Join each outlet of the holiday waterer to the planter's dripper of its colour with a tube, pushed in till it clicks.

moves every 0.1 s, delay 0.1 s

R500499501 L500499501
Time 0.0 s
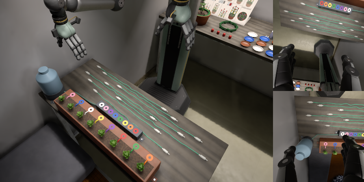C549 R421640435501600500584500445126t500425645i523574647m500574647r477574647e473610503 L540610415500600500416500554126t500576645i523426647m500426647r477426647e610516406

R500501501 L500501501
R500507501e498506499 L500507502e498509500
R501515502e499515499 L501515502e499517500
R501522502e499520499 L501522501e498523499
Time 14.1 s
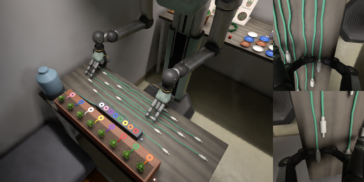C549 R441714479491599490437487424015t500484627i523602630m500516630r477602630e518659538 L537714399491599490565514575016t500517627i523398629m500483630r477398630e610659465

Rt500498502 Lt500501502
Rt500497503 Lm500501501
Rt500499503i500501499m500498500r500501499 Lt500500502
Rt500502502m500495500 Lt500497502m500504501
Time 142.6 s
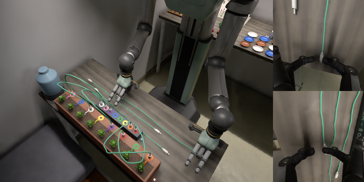C549 R485708419491599490438487422017t500482629i523601631m500517630r477603629e514658512 L575704333489598486561518577018t500519629i523397629m500483630r477397629e602656429

hold
hold
hold
R500499502
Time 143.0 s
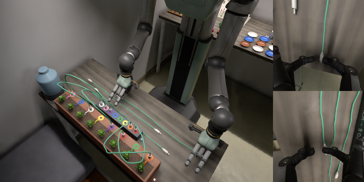C549 R485708419491599490438487422017t500482629i523601631m500517630r477603629e514658512 L575704332489598486561518577018t500519629i523397629m500483630r477397629e602656429

hold
R500500502
hold
hold
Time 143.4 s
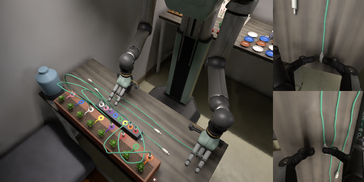C549 R485708420491599490438487422017t500482629i523601631m500517630r477603629e514658513 L575704332489598486561518577018t500519629i523397629m500483630r477397629e602656429

hold
hold
hold
hold
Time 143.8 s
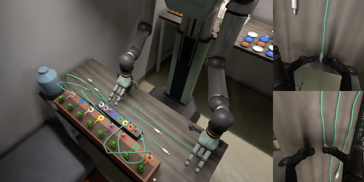C549 R485708420491599490438487422017t500482629i523601631m500517630r477603629e514658513 L575704332489598486561518577018t500519629i523397629m500483630r477397629e602656429

hold
R500499501
hold
hold
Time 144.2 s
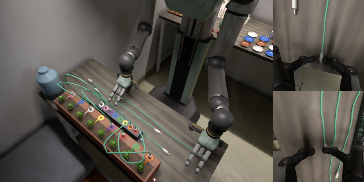C549 R485708420491599490438487422017t500482629i523601631m500517630r477603629e514658513 L575704332489598486561518577018t500519629i523397629m500483630r477397629e602656429

hold
hold
hold
hold
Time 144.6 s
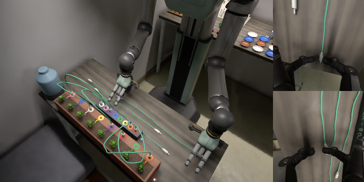C549 R485708420491599490438487422017t500482629i523601631m500517630r477603629e514658513 L575704332489598486561518577018t500519629i523397629m500483630r477397629e602656429

R505496506500499500500
R510493513
R518494523501497500500
R524500530503495499500
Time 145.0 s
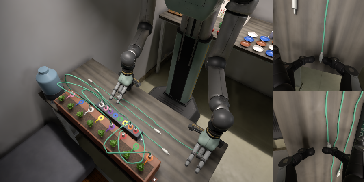C549 R489706425492599490440487421017t500482629i523601631m500517630r477603629e515659518 L575704332489598486561518577018t500519629i523397629m500483630r477397629e602656429

R521509525505496496500
R514517517508497493500
R507518509509499493500
R504515505508500495500
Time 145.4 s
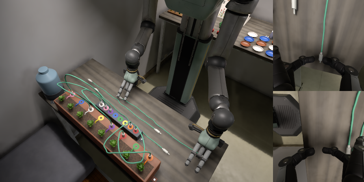C549 R496712433500600500443500418017t500482629i523601631m500517630r477603629e520659520 L575704333489598486561518577018t500519629i523397629m500483630r477397629e602656429

R507509510505500497500
R512505516i500503497
R512498515498500501500
R505492507495500503500i500499500
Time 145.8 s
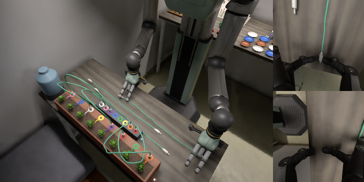C549 R500713437501600501443501418017t500482629i523603629m500517630r477606626e522659524 L575704332489598486561518577018t500519629i523397629m500483630r477397629e602656429

R492487490494500504500r500495505
R480486473494500504500r500498502
R473489463494500504500i500502498
R473493462495500503500i500502498
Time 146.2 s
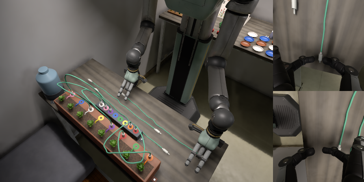C549 R493708428495600493444491418017t500482629i523598633m500517630r477602630e518659519 L575704332489598486561518577018t500519629i523397629m500483630r477397629e602656428

R480496472497500502500r500501499
R489499485498500502500
R495499494i500505496
hold
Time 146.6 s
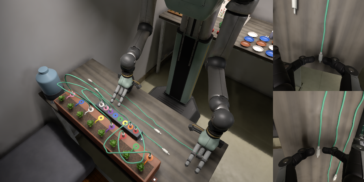C549 R487708419492599490444487418017t500482629i523598634m500517630r477601631e515658512 L575704332489598486561518577018t500519629i523397629m500483630r477397629e602656429

hold
hold
Ri500502498
hold
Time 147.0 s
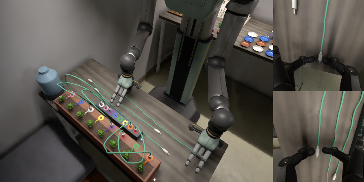C549 R487708419492599489444487418017t500482629i523601630m500517630r477601631e514658512 L575704332489598486561518577018t500519629i523397629m500483630r477397629e602656429

hold
Ri500502498
hold
Ri500503497
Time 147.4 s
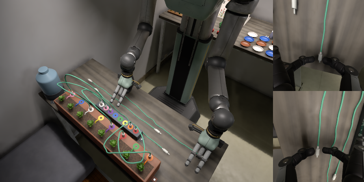C549 R487708419492599489444487418017t500482629i523601631m500517630r477601631e515658512 L575704332489598486561518577018t500519629i523397629m500483630r477397629e602656429

hold
hold
R498504502500504500500 L500508501501500499500
R496509502500508500500 L500517500502501498500
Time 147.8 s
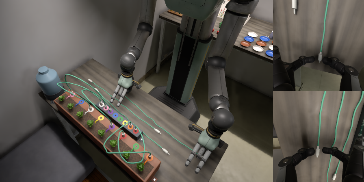C549 R487708419492599489443487419017t500482629i523601631m500517630r477601631e515658512 L575704332489598486561518577018t500519629i523397629m500483630r477397629e602656429

R496513502499510500500 L501522500502501498500
R496514502499509500500 L501521500502501499500
R498512502500506500500 L500515501
R499508501 L500507500
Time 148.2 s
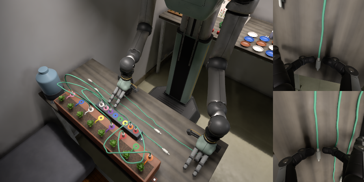C549 R485714419490599490432486428017t500482628i523600631m500517630r477601631e514658512 L575713332491599490562513577017t500518628i523397629m500483630r477397629e602655426

R500506501
Rt500498502 L499505500
Rt500498503
Rt500498504 L499504501500500500500t500502503
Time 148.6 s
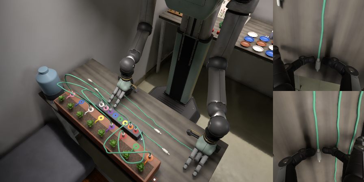C549 R485714420491599491432487428016t500483626i523600631m500517630r477601631e514658512 L576714332492599490562513577016t500517627i523397629m500483630r477397629e602655426

Rt500498504
Rt500499503i500502498m500498500 Lt500501503m500502500
Rt500503502m500495500 Lt500497502m500505500
hold
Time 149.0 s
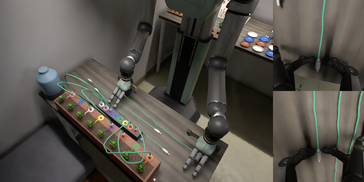C549 R485714420491599491432487428015t500483627i523600631m500516630r477601631e514658512 L576714332492599490562513577016t500517627i523397629m500484630r477397629e603655425

Rm500495500 Lm500505500
Rt500502502m500495500 Lt500498502m500505500
Rt500502502m500495500 Lt500498502m500505500
Rt500501501m500495497r500501499 Lt500498502m500505500
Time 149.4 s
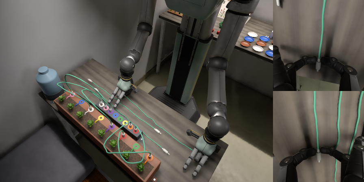C549 R485714420491599491432487428007t500486627i523600632m500511631r477601631e514658512 L576714332492599490562513577006t500514627i523397629m500490631r477397629e603655426

Rt500508496i500500499m500483488r500499501 Lt500499500i500501501m500505497r500501501
Rt500515491i500497502m500474478r500496504 Lt500492496i500504503m500517488r500505504
Rt500518489i500494504m500472476r500493506 Lt500485490i500506505m500526477r500506505
Ri500495504m500475480r500492506 Lt500482489i500506505m500528476r500506505
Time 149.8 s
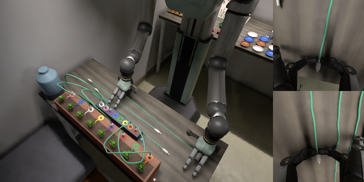C549 R485714419491599491432487428000t500488626i523594637m500505627r477598634e514658512 L575714332492599490562513577001t500512626i523401632m500494629r477401632e603655426

Rt500518490i500497502m500475481 Li500506505m500527477r500506505
Ri500498501r500494504 Li500506505r500506505
Rt500518489m500474480r500494504 Lt500482489i500507505r500507505
Ri500496503m500474479r500493504 Li500507505m500527477r500507505
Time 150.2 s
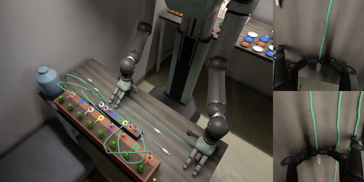C549 R485714419491599490432486428000t500489626i523590639m500506628r477591638e514658512 L575714332492599490562513577000t500511626i523407637m500494629r477407637e603655426

R500500501i500494503r500493504 L499499501
R500497501t500516491i500495503m500476482 L499496501i500504503m500528477r500505503
R501491500t500514492i500499500m500478484r500494503 L498489502
R503484500i500498501 L498484504t500483489i500501500m500527477
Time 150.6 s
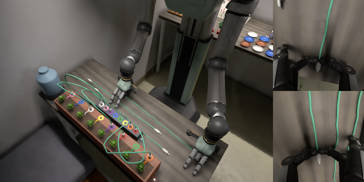C549 R485713419490599491432486428000t500490627i523585642m500506629r477586641e513658512 L575712332492599490562513577000t500511627i523413641m500494629r477414641e603655426

R504484499t500512493i500497501m500480486r500494503 L498484504t500484490i500498499m500525480r500502501
R503487499t500509496i500495503m500485491r500493503 L498487504t500486492i500497498m500522483
R501493499i500495502 L498492502t500488494i500494496m500520487
Rt500509495i500496502 L499497501t500491495i500494496m500517489r500499499
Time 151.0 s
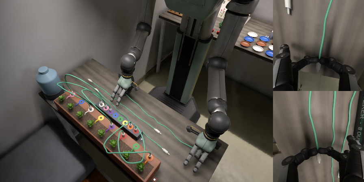C549 R486708418490599490432486428000t500489628i523582643m500506630r477580644e513658512 L574707333491599490562513577000t500511628i523413641m500494630r477415642e603655427

Rt500508495i500498501m500486491r500500501 Lt500493496i500494496m500513492r500498498
Lt500495497i500494496m500510494r500496497
R501499501t500509495i500507496m500485490r500507497 Lt500497499i500495496m500506497r500494496
Ri500518489r500517489 Li500495496r500493496
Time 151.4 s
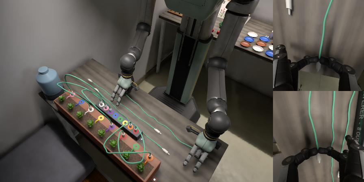C549 R486708418490599491432486428000t500489628i523580644m500506631r477580645e513657511 L574707333491599490562513577000t500511629i523407637m500494631r477412640e603655427

Ri500519487r500519488 Lr500494496
Ri500518487r500518487 Lm500507496
Rr500512491
hold
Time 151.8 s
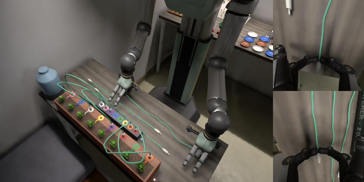C549 R486708418490599491432486428000t500489629i523602630m500506631r477600632e513657511 L574707333491599490562513577000t500512629i523405636m500494632r477407636e603655427

Rr500504496
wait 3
Li500493494r500490492
hold
Li500493494
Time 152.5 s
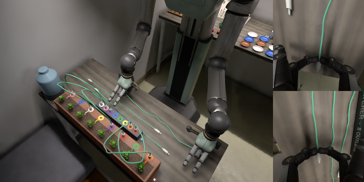C549 R486708418490599491432486428000t500489629i523604628m500506631r477600631e513657511 L574707333491599490562513577000t500512629i523403634m500494632r477402633e603655427

Li500494494
hold
Li500497497
Li500496496
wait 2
R500494501497501500500 L500494502497498500500
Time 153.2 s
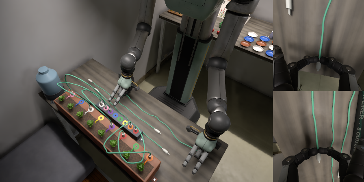C549 R486708418490599491432486428000t500489629i523604628m500506631r477600631e513657511 L574707333491599490562513577000t500512629i523399631m500494632r477397628e603655427

R500488501493502501500 L500487503494496500500
R500480501488504503500 L499479506489494500500
R501473501484505505500 L498472507485491500500
R501470501482505505500 L497469507483490500500
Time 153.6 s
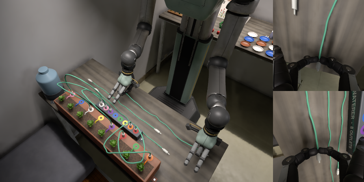C549 R486701417487597478430475433000t500489629i523604628m500506631r477600631e513658519 L574701334493597477556523579000t500512629i523399630m500494632r477397628e610657433

R500470500482506505500 L497469506484490500500
R501470499482506505500 L497470506484490501500
R500471499482506504500 L496471507484491502500
R499472500482507503500 L495472510484494505500
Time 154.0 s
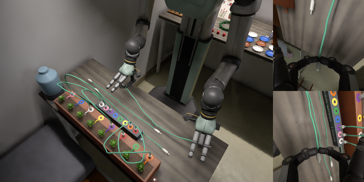C549 R486688417477586455427454449000t500489629i523604628m500506631r477600631e509658531 L572688336498588453544543579000t500512629i523399630m500494632r477397628e633654429

R499473503483507503500 L495473512485497508500
R498473504484508502500 L493474514485500510500
R497474504484508501500 L492474515485501512500e538479487
R497475504484508500500 L492475516486502513500e532477484
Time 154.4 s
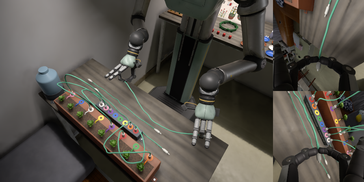C549 R485676417468572438424441471000t500489629i523604628m500506631r477600631e500655539 L570676341490574434535565568000t500512629i523399630m500494632r477397628e652645422

R497476504484509500500e493496510 L492475516486503513500e525477480
R497476504484509501500 L492475515486502513500
R496476503484509501500 L492477514486501513500
R494481502485508499500 L490481512489501515500
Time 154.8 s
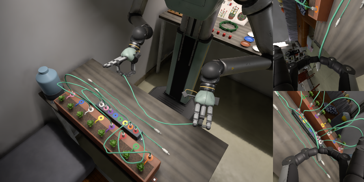C549 R483667418460558428422437492000t500489629i523604628m500506631r477600631e499654543 L566667346476558422524581553000t500512629i523399630m500494632r477397628e660639417

R493485500487508497500 L486486510493500517500
R493488497487508496500 L484489509496500518500
R492489495487508496500 L482491508497500519500
R492490495487508496500 L482492508498500519500
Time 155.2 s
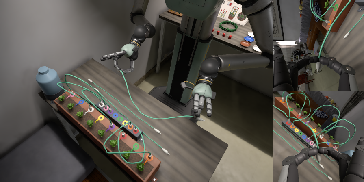C549 R480659417452542423420442518000t500489629i523604628m500506631r477600631e503655544 L559659350463539416499591542000t500512629i523399630m500494632r477397628e661640422

R492491496487507496500 L482493508498500519500
R491491495487507495500 L480493508498501519500
R488492491486508495500 L478494508499502518500
R483497482485507495500e497502485 L472497506503504515500e490504495
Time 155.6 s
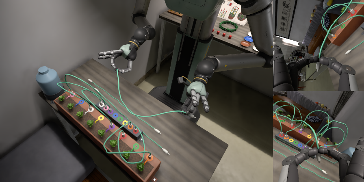C549 R476655414446531422420453537000t500489629i523604628m500506631r477600631e506656542 L550656353453525415474588540000t500512629i523399630m500494632r477397628e658643425

R478503473484506494500 L466500505507507513500
R473506467484505493500 L461503503509509511500
R473508465484504493500 L461504504510509511500
R480508469486503495500 L466504505511507512500
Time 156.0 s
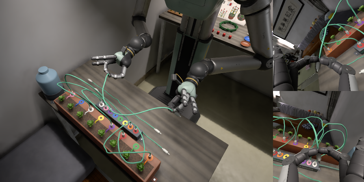C549 R465656401441518421420472553000t500489629i523604628m500506631r477600631e504657531 L535657355441523423462577552000t500512629i523399630m500494632r477397628e652645420

R488507476490501496500 L474505506511503512500
R494507480493500496500 L480505507512500514500
R497507482495499497500e497499482 L482505508512499515500
R498508483496499498500 L483505507512498515500
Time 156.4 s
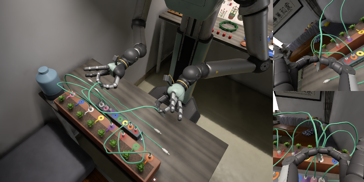C549 R460660390441511420420485558000t500489629i523604628m500506631r477600631e504657522 L524660357434523429450558565000t500512629i523399630m500494632r477397628e646648422

R498507482496499498500 L483506507512498514500
R498508482496499497500 L483506507512498514500
R498507482496499497500 L484505508512497515500e483509509
R498507482496499497500 L484506508512497515500
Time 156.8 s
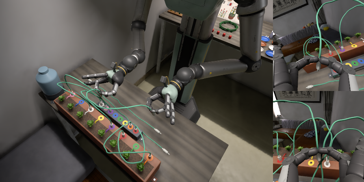C549 R459663382442508419418492557000t500489629i523604628m500506631r477600631e504657515 L516663360431521430438532571000t500512629i523399630m500494632r477397628e639652427

R498507483496499497500 L483506507511498514500
R499511483496499498500 L482509507511498513500
R500515482497499498500 L481514507510498512500
R500523484498499499500 L482522505506498508500
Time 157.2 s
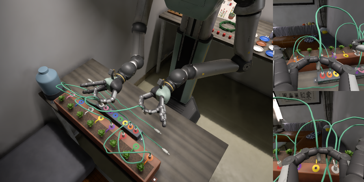C549 R459668373444505418417498556000t500489629i523604628m500506631r477600631e506656507 L508666362430519431431506572000t500512629i523399630m500494632r477397628e631656432

R500527487 L485527503503499503500
R500522494 L491521502
R500512499 L497512502
L501505502
